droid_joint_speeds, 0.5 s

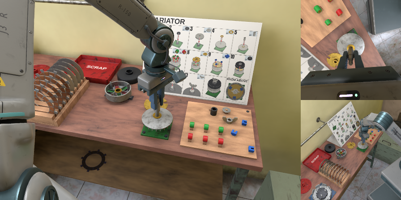R joints -45 44 -46 110 45 45 73, 531 87 104, 0 0 -100, -99 17 0, 18. Torso joints 500. Camera 72 -212 578, 63 44 -64, 56 -83 -2

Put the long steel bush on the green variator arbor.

[0.03, 0.07, 0.03, 0.00, 0.09, -0.04, -0.06, 0.91, -0.001]
